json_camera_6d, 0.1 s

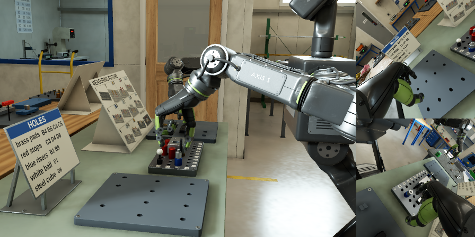R 15 1 1380, -2 97 22, 23 22 -95, 45, tips 15 6 124, 15 88 125, 6 43 74, -10 40 66, -21 39 60. L -10 57 831, -2 97 22, 95 9 -31, 28, tips 15 -17 124, 15 -77 125, 6 -43 75, -10 -40 66, -22 -39 60. Base. Camera 399, 2 -97 -22
{"right": {"position": [0.015, 0.001, 1.380], "rotation": [0.974, -0.028, 0.227, 0.227, 0.223, -0.948], "gripper": 0.045, "thumb": [0.015, 0.006, 0.124], "index": [0.015, 0.088, 0.125], "middle": [0.006, 0.043, 0.074], "ring": [-0.010, 0.040, 0.066], "little": [-0.021, 0.039, 0.060]}, "left": {"position": [-0.010, 0.057, 0.831], "rotation": [0.319, -0.204, 0.925, 0.947, 0.090, -0.307], "gripper": 0.028, "thumb": [0.015, -0.017, 0.124], "index": [0.015, -0.077, 0.125], "middle": [0.006, -0.043, 0.075], "ring": [-0.010, -0.040, 0.066], "little": [-0.022, -0.039, 0.060]}, "base": [0.000, 0.000, 0.000]}

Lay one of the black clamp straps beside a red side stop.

{"right": {"position": [0.017, 0.002, 1.406], "rotation": [0.869, -0.099, 0.485, 0.494, 0.213, -0.843], "gripper": 0.045, "thumb": [0.015, 0.006, 0.124], "index": [0.015, 0.088, 0.125], "middle": [0.006, 0.044, 0.074], "ring": [-0.010, 0.041, 0.066], "little": [-0.021, 0.039, 0.060]}, "left": {"position": [-0.010, 0.058, 0.831], "rotation": [0.319, -0.204, 0.926, 0.947, 0.088, -0.307], "gripper": 0.028, "thumb": [0.015, -0.017, 0.124], "index": [0.016, -0.078, 0.125], "middle": [0.006, -0.043, 0.075], "ring": [-0.010, -0.040, 0.066], "little": [-0.021, -0.039, 0.060]}, "base": [0.000, 0.000, 0.000]}
